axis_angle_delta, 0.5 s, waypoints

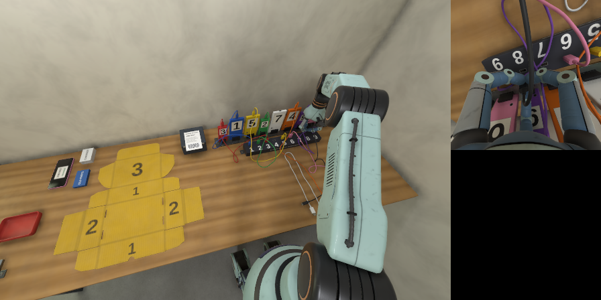R 522 -358 845, -10 3 -99, 75 66 -5, 6, tips 0 -10 132, 9 2 131, -11 8 133. Base. Camera 44 192 1509, 56 -14 -82, -24 -97 0

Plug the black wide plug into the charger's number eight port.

position: -0.3 -0.1 -0.6; rotation: 0.10 0.37 -0.93 0.8; gripper: 0.0; thumb: 0.0 0.6 -0.4; index: -0.9 -0.2 -0.5; middle: 1.1 -0.7 -0.8
base: 0.0 0.0 0.0
